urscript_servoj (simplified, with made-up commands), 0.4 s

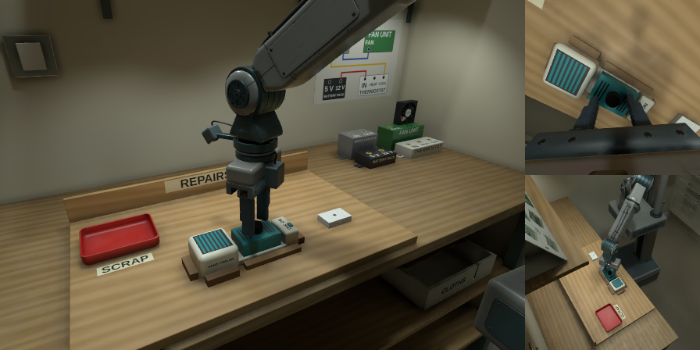R joints -71 47 -33 89 30 52 167, 434 434 82, 0 0 -100, 66 -75 0, 45. Torso joints 566. Base. Camera -19 617 387, 84 -36 -41, -40 -92 0
servoj([-1.2380, 0.8230, -0.5757, 1.5556, 0.5269, 0.9154, 2.9093])
rq_move(151)
set_torso([0.566])
set_base([0.000, 0.000, 0.0000])

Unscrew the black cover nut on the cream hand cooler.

servoj([-1.2349, 0.8316, -0.5704, 1.5582, 0.5322, 0.9030, 2.9060])
